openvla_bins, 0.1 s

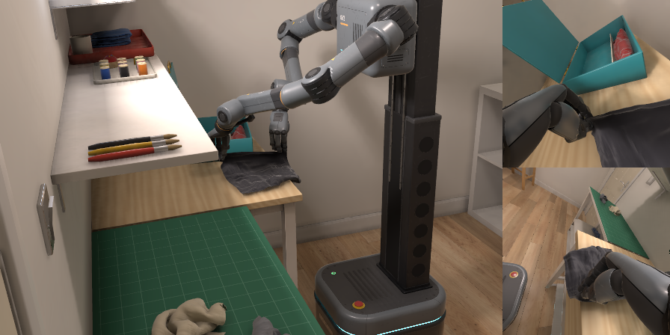R 119 -72 2099, 8 89 44, -24 45 -86, 0, tips 13 43 124, 24 47 124, 6 51 125, -13 47 121. L -108 -40 2047, 6 92 40, 59 29 -75, 0, tips 18 -43 121, 24 -56 124, 6 -53 123, -13 -52 121. Base. Camera 1581, -6 -92 -38

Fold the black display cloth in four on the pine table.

127 128 133 128 129 129 0 128 128 128 128 128 128 128 128 128 128 128 128 127 128 134 127 127 125 0 128 128 128 128 128 128 128 128 128 128 128 128 128 128 128
